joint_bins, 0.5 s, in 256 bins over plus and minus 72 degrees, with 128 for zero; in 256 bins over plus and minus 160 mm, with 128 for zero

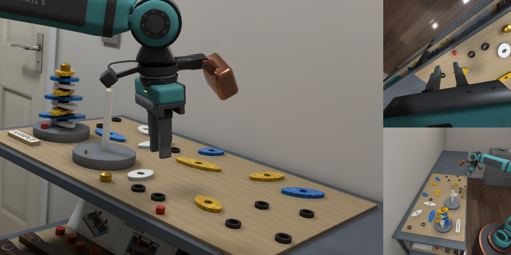R joints 30 -7 101 3 78 -25, 549 -270 149, 14 -1 -99, 10 99 0, 30. Base. Camera 61 -1079 417, 55 80 -23, 84 -54 11

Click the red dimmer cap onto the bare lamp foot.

123 127 141 129 106 138 69 128 128 128
